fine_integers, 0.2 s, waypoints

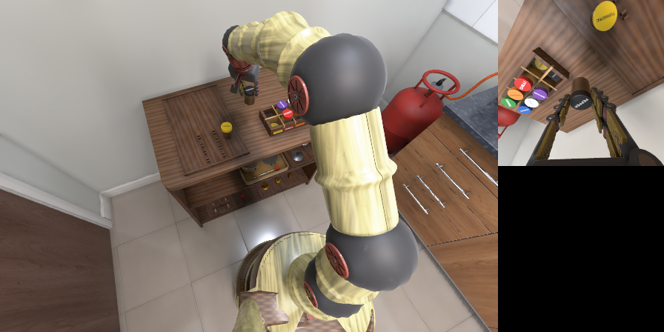R 711 175 924, 36 -13 -92, 35 94 1, 44. Camera 43 192 1535, 47 -1 -88, -2 -100 0
71106,17545,92394,4886,27066,-905,4353

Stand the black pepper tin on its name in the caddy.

70188,13020,92744,6039,26842,-1269,3518
